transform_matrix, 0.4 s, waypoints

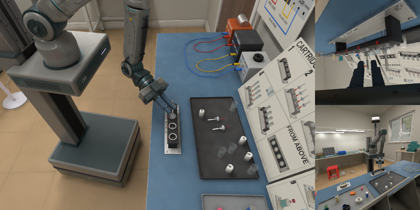R 537 -115 80, 77 -49 -40, 54 84 1, 13. Base. Camera 617 -579 652, -18 63 -76, 97 22 -4
matrix: -0.336 0.536 0.774 0.537 0.220 0.844 -0.489 -0.115 -0.916 0.006 -0.402 0.080; gripper: 0.013
base: 0.000 0.000 0.000

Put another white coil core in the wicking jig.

matrix: -0.221 0.564 0.796 0.565 0.475 0.775 -0.417 -0.117 -0.852 0.286 -0.439 0.114
